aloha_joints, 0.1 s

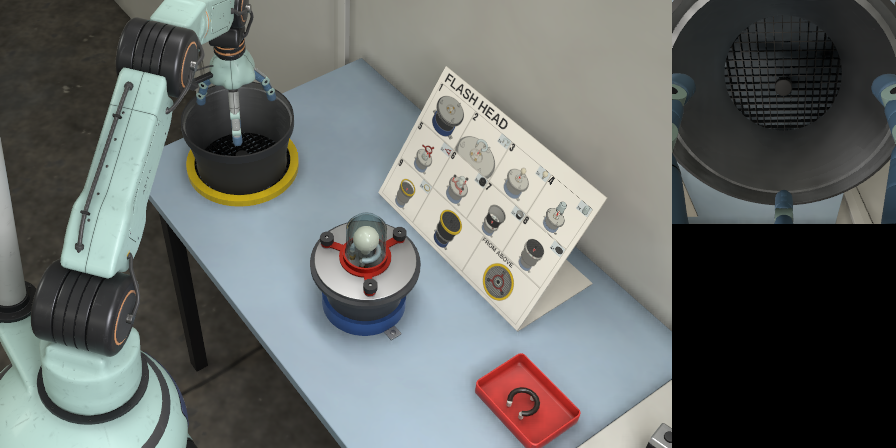R joints -43 45 68 -7 61 -15, 450 425 153, 1 0 -100, 49 87 0, 142, tips 0 -82 147, 70 41 147, -70 41 147. Torso joints 271. Base. Camera -181 -851 1408, 37 55 -75, 83 -56 0
[-0.744, 0.794, 1.180, -0.114, 1.062, -0.265, 1.00, 0.000, -0.082, 0.147, 0.070, 0.041, 0.147, -0.070, 0.041, 0.147, 0.271, 0.000, 0.000, 0.000]

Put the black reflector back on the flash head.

[-0.740, 0.810, 1.210, -0.114, 1.005, -0.265, 1.00, 0.000, -0.082, 0.147, 0.070, 0.041, 0.147, -0.070, 0.041, 0.147, 0.271, 0.000, 0.000, 0.000]
